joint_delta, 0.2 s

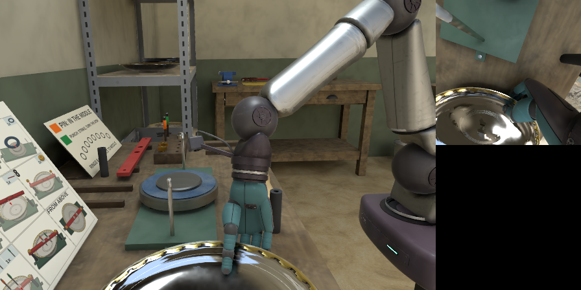R joints -3 20 18 103 15 45 120, 508 227 836, 29 80 -53, -19 -49 -85, 0, tips 16 45 123, 22 56 126, 4 58 123, -12 56 122, -27 60 109. Torso joints 486. Base. Camera 538 633 1147, -4 -96 -28, -100 5 -1

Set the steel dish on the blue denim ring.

R654489596577733420245500t503527486i498481492m500496498r501496499l500500500 B500500500
